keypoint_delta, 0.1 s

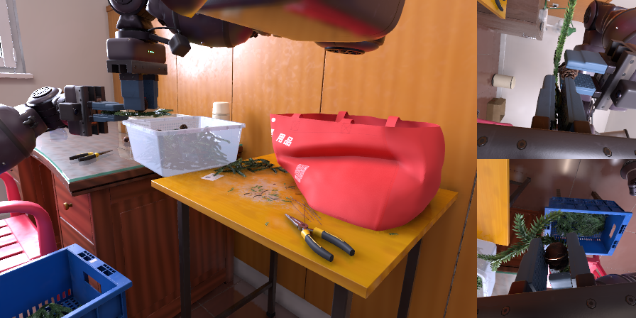R -176 35 543, -1 100 1, -38 0 -93, 25. L -232 56 566, 93 0 -37, 0 -100 0, 8. Camera 266, 0 24 97, 100 -2 0

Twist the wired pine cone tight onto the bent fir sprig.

R500500500507500491493500509 L500500500500505500500496500
